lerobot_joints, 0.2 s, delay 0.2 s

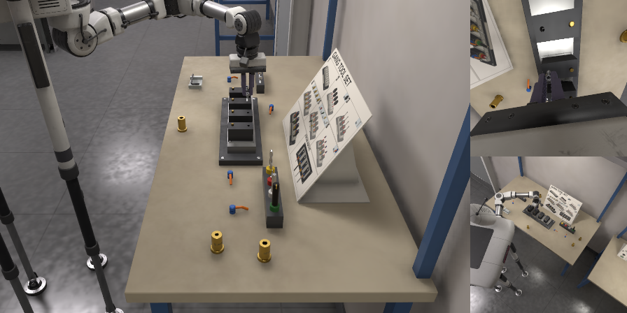R joints -19 97 89 96 83 89 34, 705 -261 984, 1 -2 -100, -94 35 -1, 11. Torso joints 677. Base. Camera 122 -1378 1610, 35 74 -57, 90 -44 0
{"j1.pos": -19.4, "j2.pos": 97.3, "j3.pos": 89.1, "j4.pos": 96.3, "j5.pos": 82.8, "j6.pos": 89.2, "j7.pos": 33.6, "grip.pos": 10, "t1.pos": 676.5, "forward.pos": 0.0, "left.pos": 0.0, "turn_left.pos": 0.0}

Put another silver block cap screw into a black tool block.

{"j1.pos": -19.5, "j2.pos": 96.3, "j3.pos": 90.3, "j4.pos": 96.6, "j5.pos": 84.0, "j6.pos": 88.1, "j7.pos": 33.5, "grip.pos": 0, "t1.pos": 676.6, "forward.pos": 0.0, "left.pos": -0.2, "turn_left.pos": 0.0}
